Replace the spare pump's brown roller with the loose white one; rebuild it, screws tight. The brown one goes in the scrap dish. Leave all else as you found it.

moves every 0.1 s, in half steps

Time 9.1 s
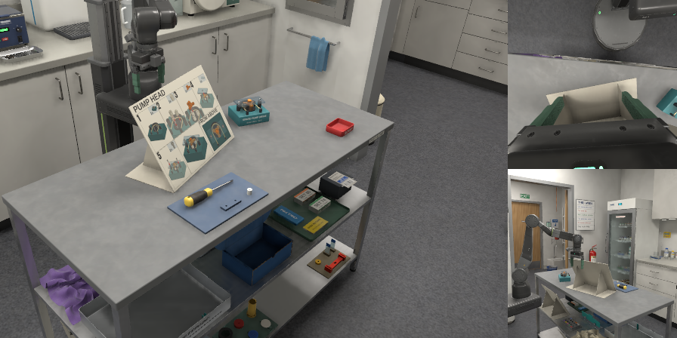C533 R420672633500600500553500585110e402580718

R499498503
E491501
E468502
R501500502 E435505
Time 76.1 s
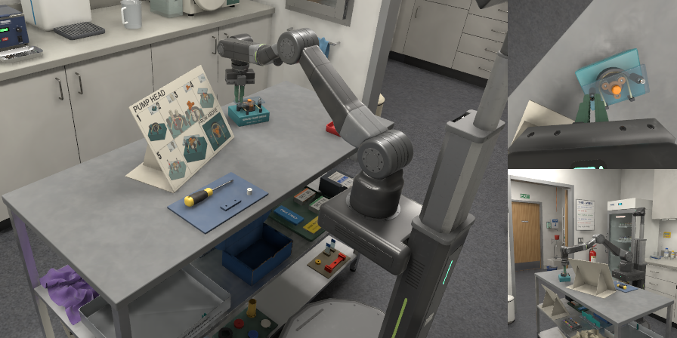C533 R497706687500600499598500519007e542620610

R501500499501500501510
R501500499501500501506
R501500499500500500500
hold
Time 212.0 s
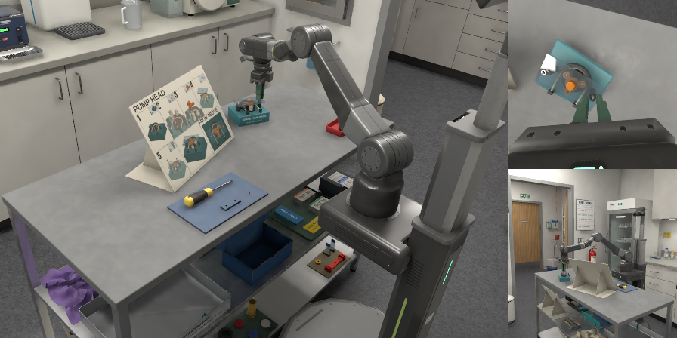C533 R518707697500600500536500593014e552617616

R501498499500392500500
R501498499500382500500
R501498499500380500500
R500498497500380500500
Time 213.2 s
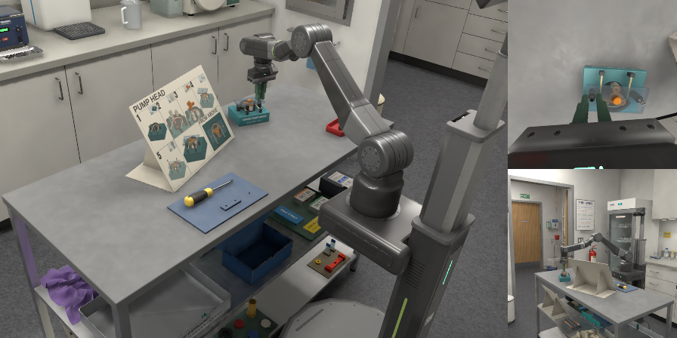C533 R519707697500600500425500434014e553617616

R501498499501380499500
R500498497500378500500
R501498499500380500500
R501498499500380500500
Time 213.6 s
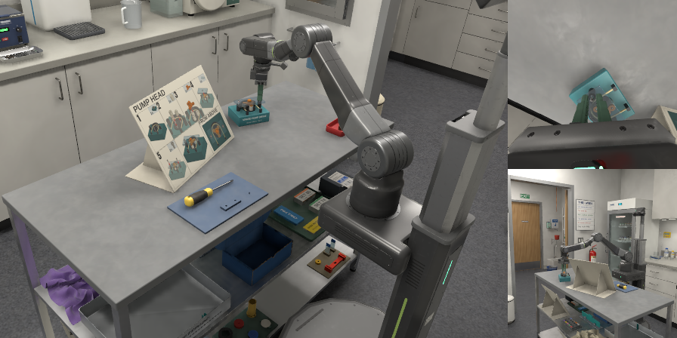C533 R519707697500600500493500400014e553617616

R501498499501380499500
R500498497501380499500
R500498497500380500500
R500498497500380500500
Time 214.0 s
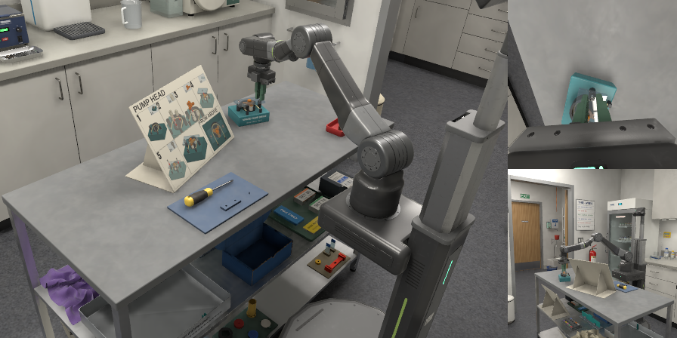C533 R519707697500600500581500441014e553617616

R501498499500380500500
R500498497500380500500
R501500499500406500500
R500498497500454500500
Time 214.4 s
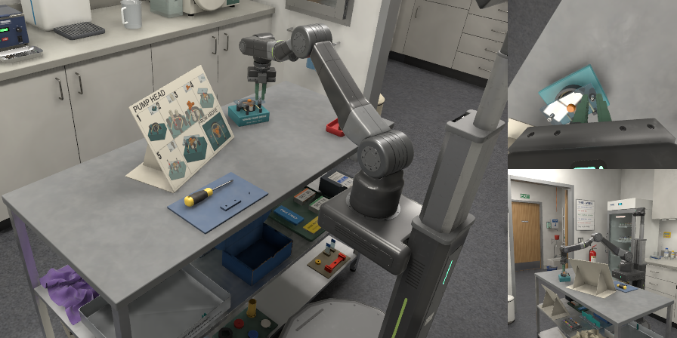C533 R519707697500600500599500512014e553617616

R500498497500488500500
hold
hold
R501498499500500500486
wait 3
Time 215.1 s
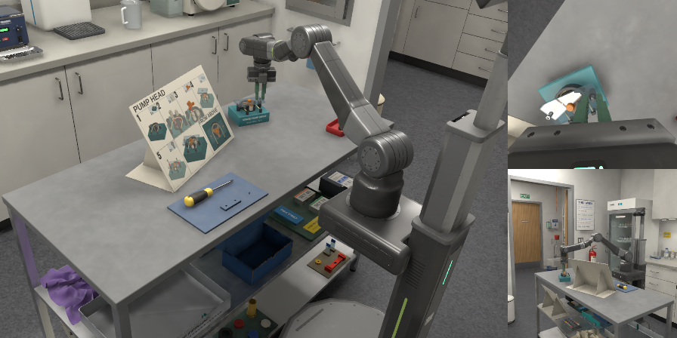C533 R518707697500600500599500514014e553617616

hold
hold
R500498497500526500500
R500498497501574501500
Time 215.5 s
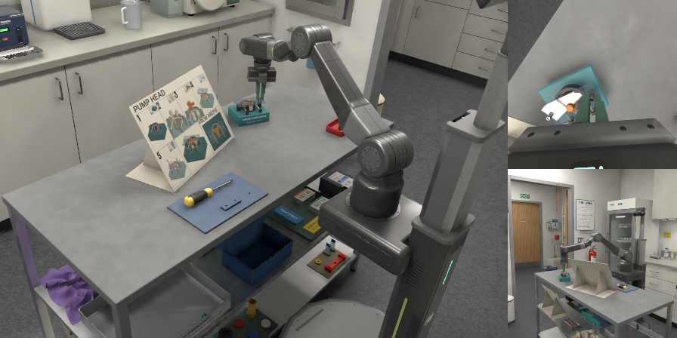C533 R519707697500600500600500506008e553617616

R500498497501608501500
R500498497500620500500
R500498497500620500500
R500498497500620500500
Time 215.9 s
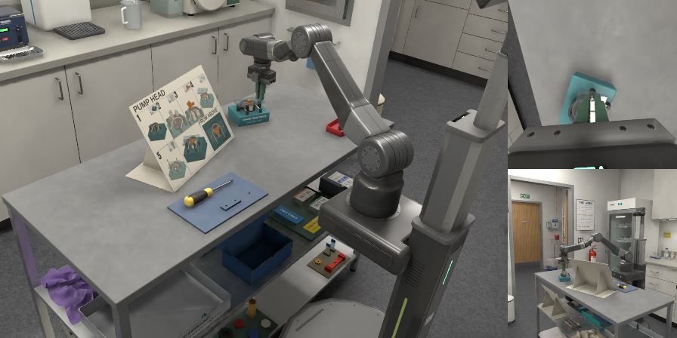C533 R519707697500600500571500430008e553617616

R500498497500620500500
R500498497500620500500
R500498497500620500500
R500498497501620501500
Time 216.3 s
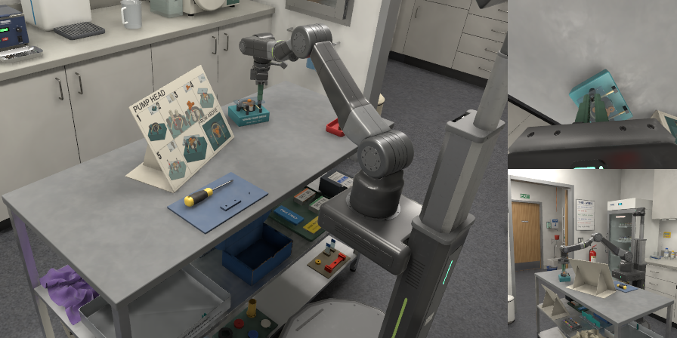C533 R519707697500600500490500401008e553617616

R500498497501620501500
R500498497500620500500
R500498497500622500500
R500498497500622500500
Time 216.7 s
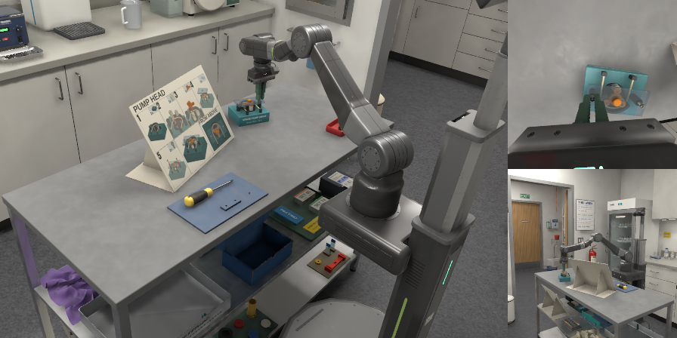C533 R519707697500600500423500437008e553617616

R500500497501620501500
R500500497501620501500
R500500497501620501500
R500500497499620501500
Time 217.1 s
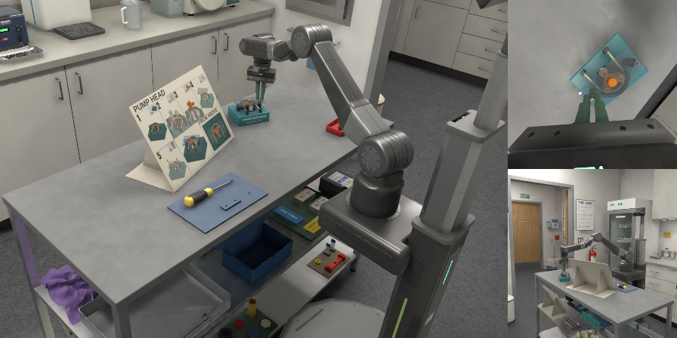C533 R519707697500600501405500532008e553617616

R500500497499620501500
R500500497500620500500
R500500497501620501500
R500500497501620501500
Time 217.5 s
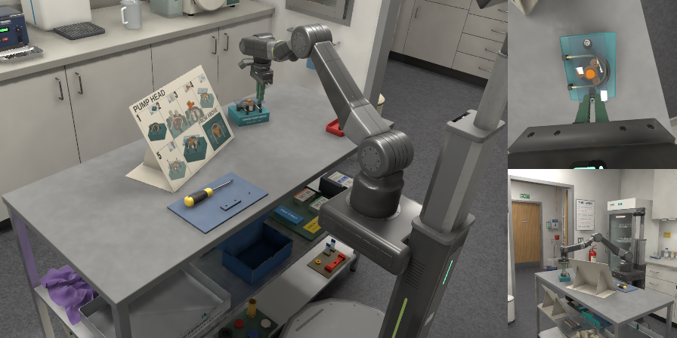C533 R519707697500600500465500594008e553617616

R500500497500622500500
R500500497500622500500
R500500497500594500510
R500500497500546500506
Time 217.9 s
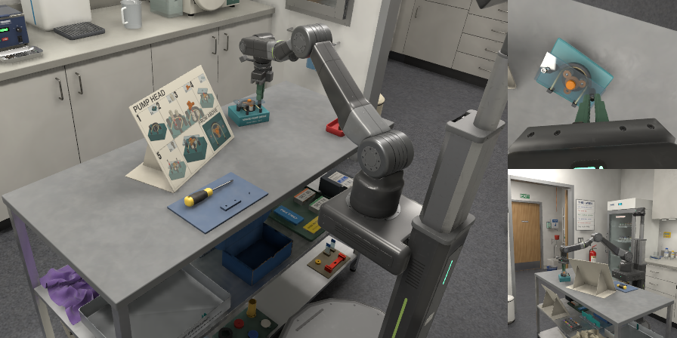C533 R519707697500600500540500592008e553617616

hold
hold
hold
hold
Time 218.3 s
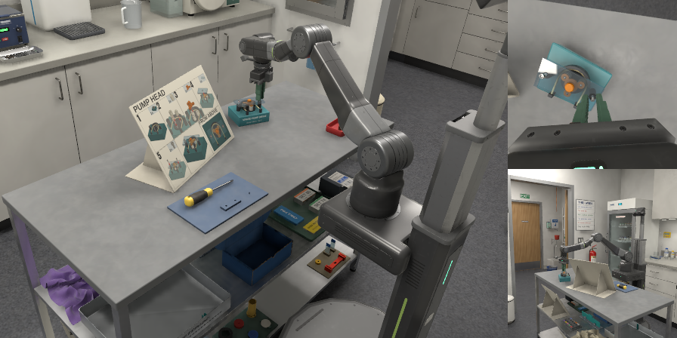C533 R519707697500600500550500586013e552617616

R501500496500472500500
R501500496500426500500
R501500499500392500500
R501500499500380500500
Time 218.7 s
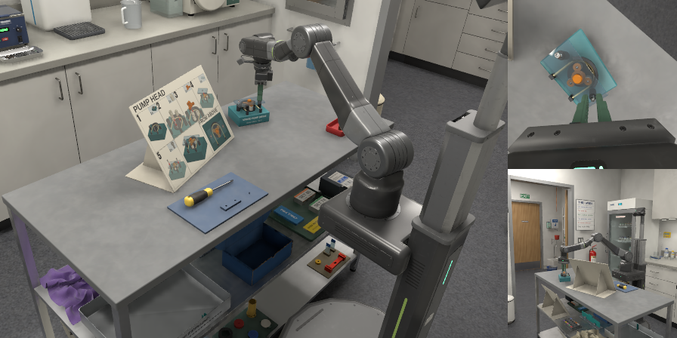C533 R518707697500600500506500600014e553617616

R501500499500380500500
R501500499500380500500
R501500499500378500500
R501500499500378500500
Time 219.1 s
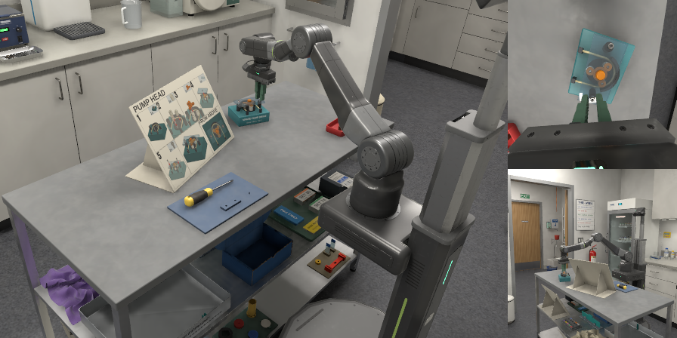C533 R519707697500600500419500558014e553617616

R500500497500380500500
R500500497500380500500
R500500497500380500500
R501500499500380500500
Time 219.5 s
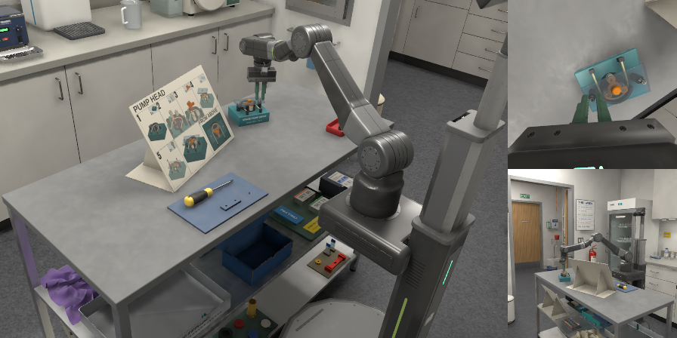C533 R519707697500600500404500473014e553617616

R501500499500380500500
R501500499500380500500
R500500497500378500500
R500500497501378501500
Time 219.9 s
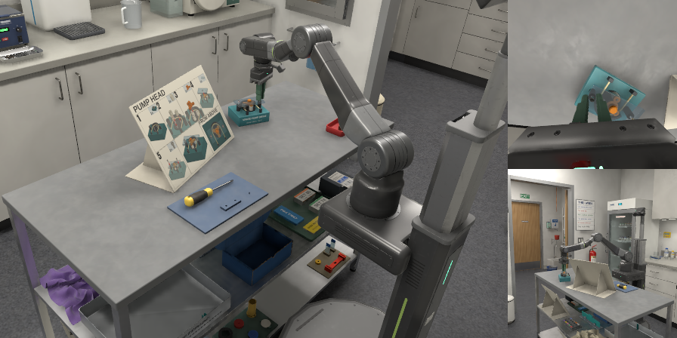C533 R519707697500600500461500408014e553617616

R500500497500380500500
R501500499500380500500
R499500499500380500500
R500500497500380500500
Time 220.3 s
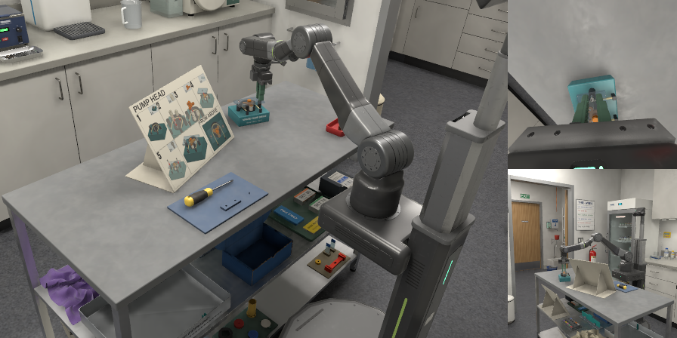C533 R519707697500600500537500407014e553617616

R500500497500380500500
R501500499500380500500
R501500499500380500500
R500500497500378500500
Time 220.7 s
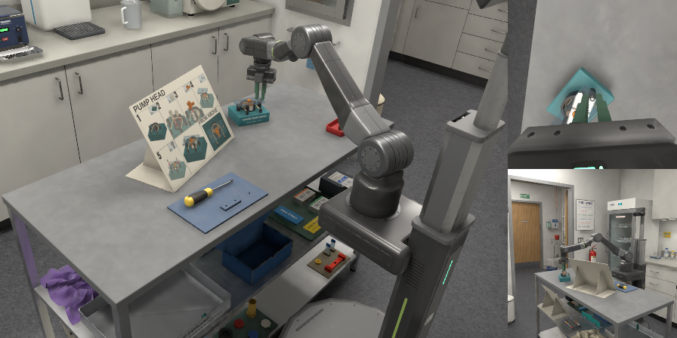C533 R519707697500600500598500482014e553618616

R501500496500406500486
R501500496500454500500
hold
hold
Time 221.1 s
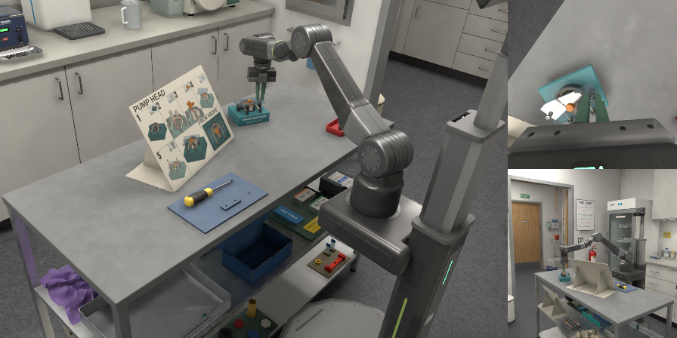C533 R519707697500600500599500513008e553617616

hold
hold
R500500497500526500500
R500500497500574500500
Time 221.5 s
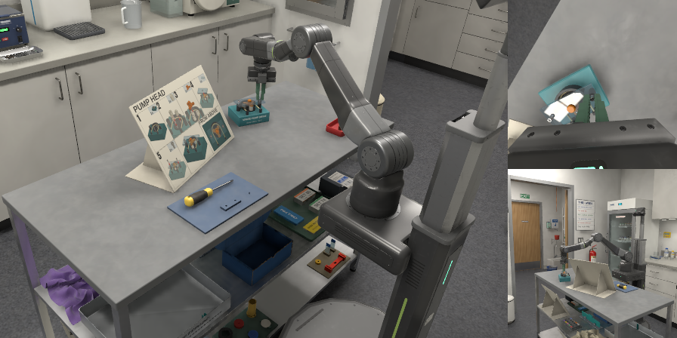C533 R519707697500600500600500507008e553617616

R500500497500610500500
R500500497500622500500
R500500497500622500500
R500500497500622500500
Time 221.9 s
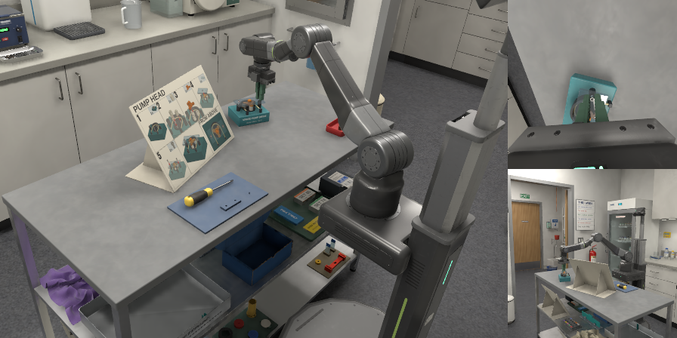C533 R519707697500600500563500423008e553617616

R500500497500622500500
R500500497500622500500
R501500496500622500500
R501500496500622500500
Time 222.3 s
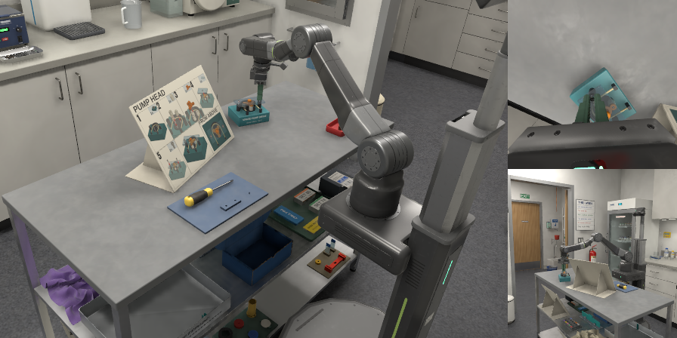C533 R518707697500600500479500402008e553617616

R501500496500622500500
R501500496500622500500
R501500496500622500500
R501500496500622500500
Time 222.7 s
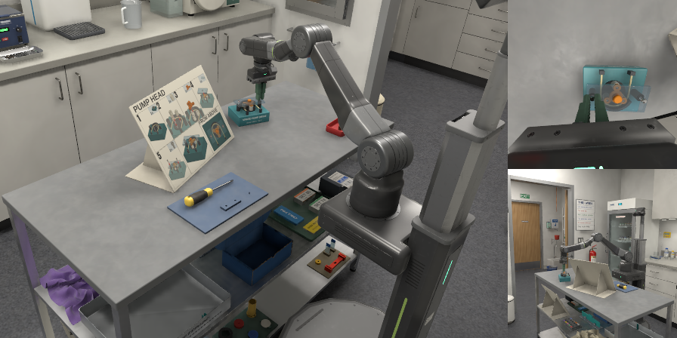C533 R519707697500600500411500455008e553617616

R501500496500622500500
R501500496500622500500
R501500496500622500500
R501500496500620500500
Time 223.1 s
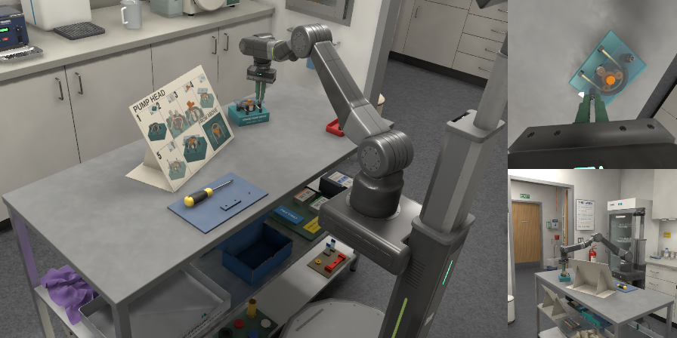C533 R519707697501600500409500542008e553617616

R500500497501620501500
R500500497501622501500
R500500497499622501500
R500500497499622501500
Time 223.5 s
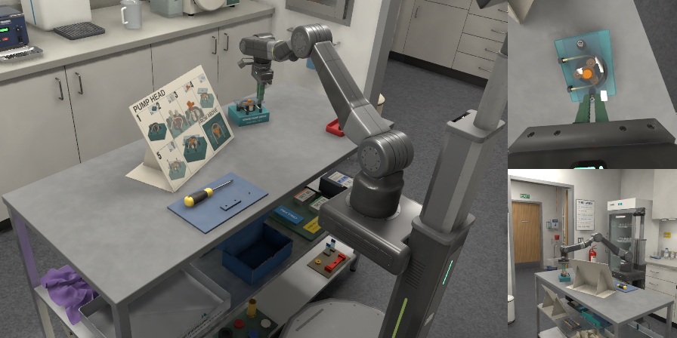C533 R519707697500600500475500597008e553617616

R500500497500622500500
R500500497501622499500
R500500497501596501500
R500502497501548501500
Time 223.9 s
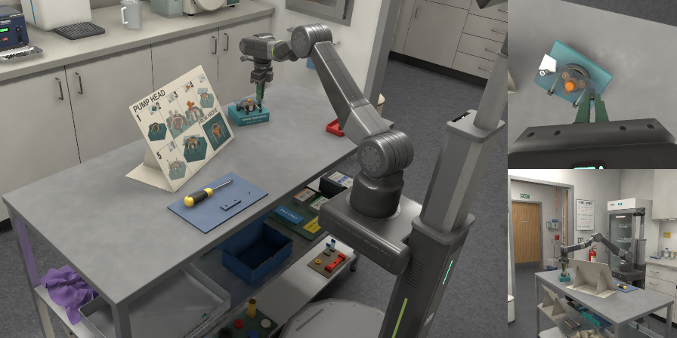C533 R519707697500600500545500589008e553617616

hold
hold
R500502497500500500512
hold
hold
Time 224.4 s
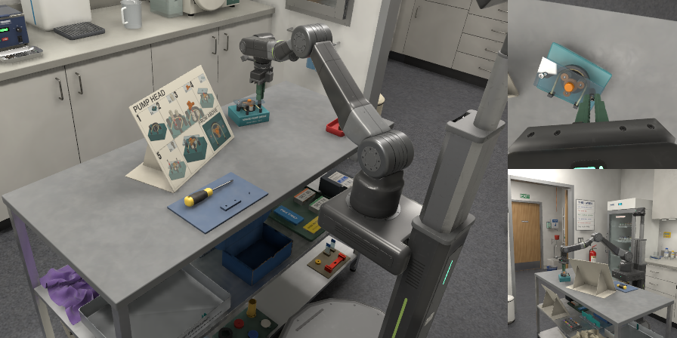C533 R519707697500600500550500587008e553617616

hold
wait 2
R498500496
R498490496
R497480494500492500500
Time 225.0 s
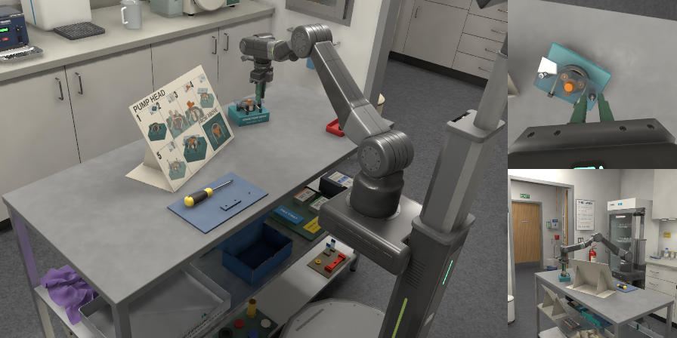C533 R519707697500600500550500586019e553617616

R491476492500458500500
R483486489500420500500
R478494488500400500500
R477496487500392500500
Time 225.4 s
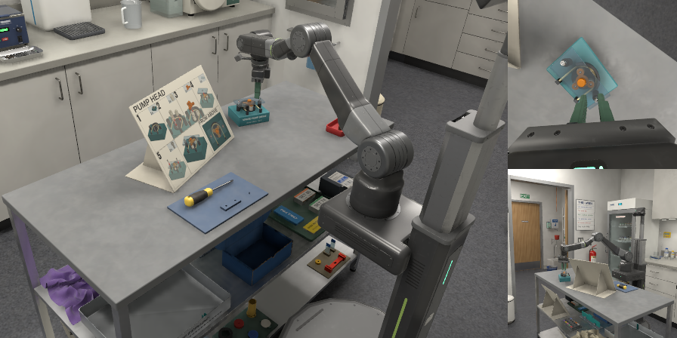C533 R515703695500600500503500600020e551616614

R480496487500388500500
R481498488500388500500
R483498489500390500500
R483498489500390500500
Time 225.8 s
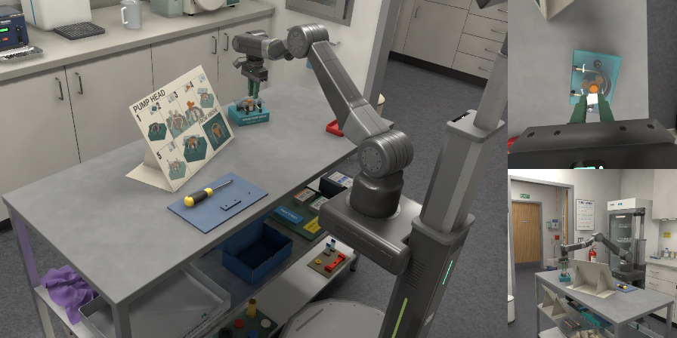C533 R511703693500600500428500570020e549616613

R485498489500388500500
R487498491500388500500
R487498491500388500500
R486498492500388500500
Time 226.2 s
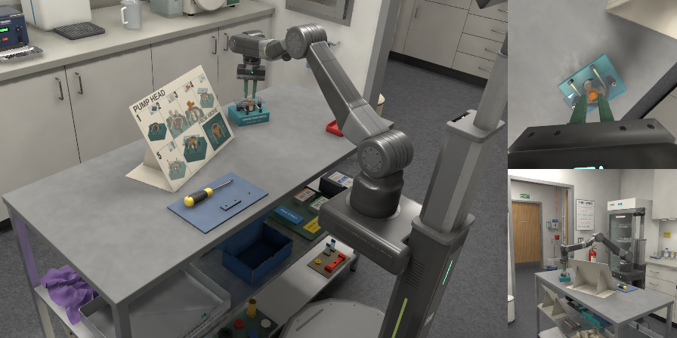C533 R508703692500600500400500494020e548617612

R486498492500388500500
R487498491500390500500
R488498489500390500500
R488498492500388500500
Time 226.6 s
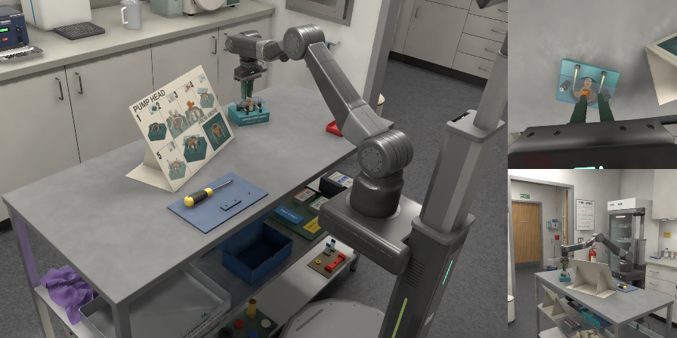C533 R504703690500600500437500422020e546617611

R488498492501388499500
R488498492501388499500
R488498492500388500500
R488498492500390500500
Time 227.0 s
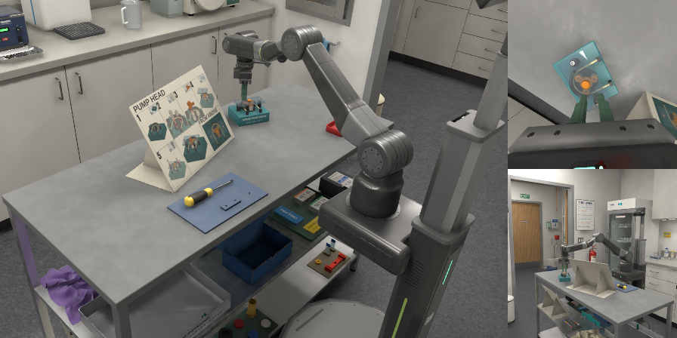C533 R502703689500600500505500400020e545618611

R490498493500390500500
R491498492500388500500
R491498492500388500500
R490498493500388500500
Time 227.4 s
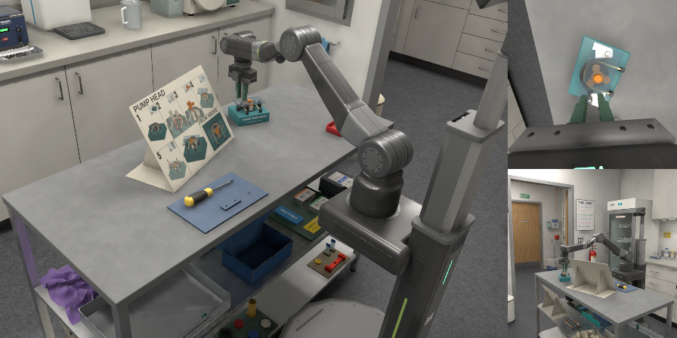C533 R499703687500600500583500445020e544618610

R490498493500390500500
R491498495500396500500
R494498495500420500500
R497500494500448500500
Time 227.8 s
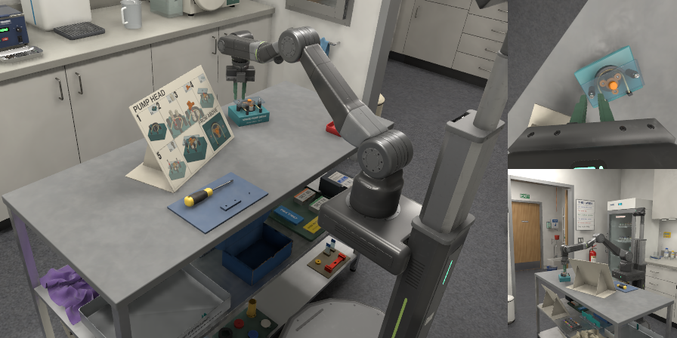C533 R497703687501600500599499514020e542619609

R498500496500474500500
hold
hold
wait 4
R504498498
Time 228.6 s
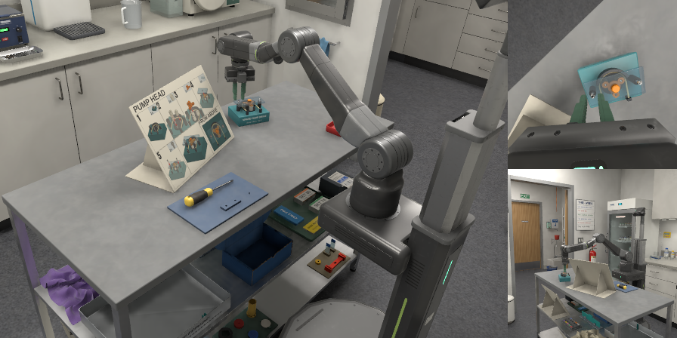C533 R497703686501600500597499526020e542619609

hold
R501498499
hold
hold
R501502499
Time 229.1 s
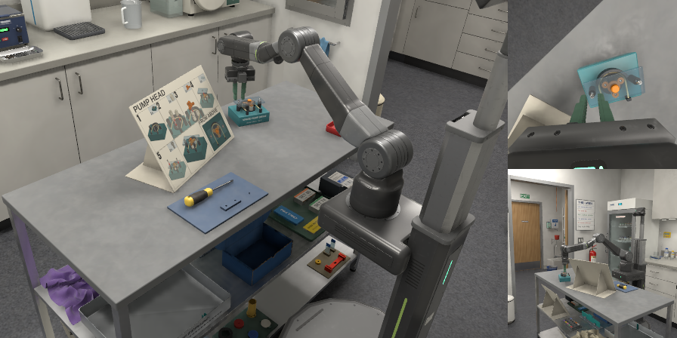C533 R497703686501600500597499525020e542619609

R501508499
R501512499
R501510499500498500480
R501506499
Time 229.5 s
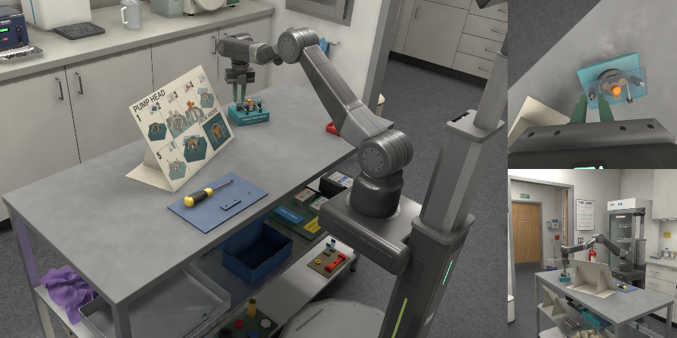C533 R497705687501600500597499526020e542620610

hold
hold
R501498499501508501500
R501498499501550501500
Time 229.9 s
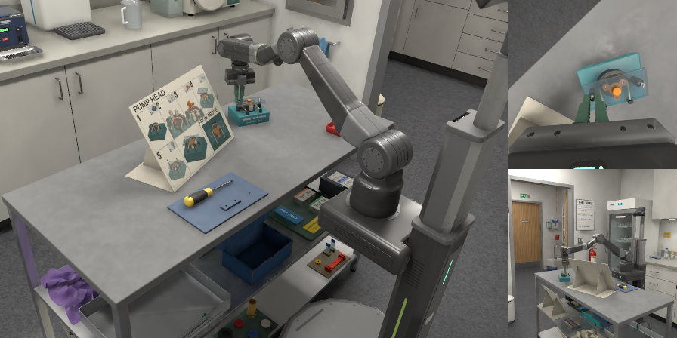C533 R497706687500600500597500524008e542619610

R501498499500596500500
R500498497500616500500
R500498497500620500500
R500498497500620500500
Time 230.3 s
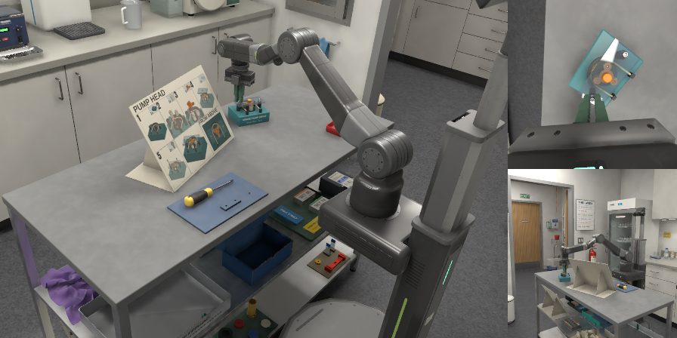C533 R497706687500600500591500458008e542620610

R501498499499620501500
R501498499499620501500
R501498499500620500500
R501498499500620500500
